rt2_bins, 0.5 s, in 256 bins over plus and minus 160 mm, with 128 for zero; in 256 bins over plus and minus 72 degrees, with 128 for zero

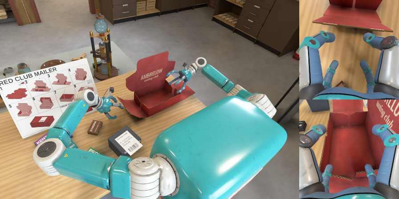R 501 -234 115, 4 92 -39, 70 -30 -65, 105, tips 0 -59 123, 59 0 123, 0 60 123, -61 0 123. L 510 150 90, 3 -66 -75, -61 -61 51, 70, tips 0 41 123, 41 0 123, 0 -42 123, -42 0 123. Base. Camera -119 420 861, 55 -43 -71, -55 -83 8

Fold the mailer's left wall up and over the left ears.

0 128 128 128 128 128 128 23 128 128 128 128 128 128 128 128 128 130 128 130 126 82 111 110 122 118 114 128 128 128 128 128 128 128 128 128 128 128 128 128 128 128
